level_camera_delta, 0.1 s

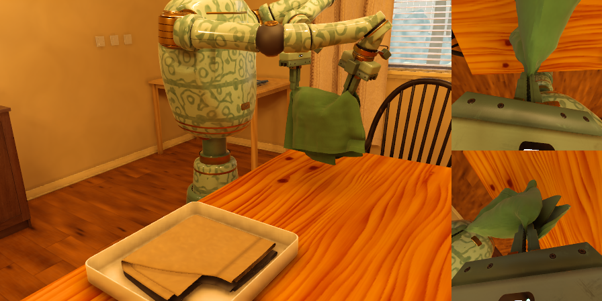R 369 236 1203, -21 93 29, 57 36 -74, 6. L 235 238 1381, 0 100 1, -80 1 -60, 3. Base. Camera 1332, -1 32 95, 100 3 0

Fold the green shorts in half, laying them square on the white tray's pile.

R499500492500505499499 L506499499500505499501 B500500500
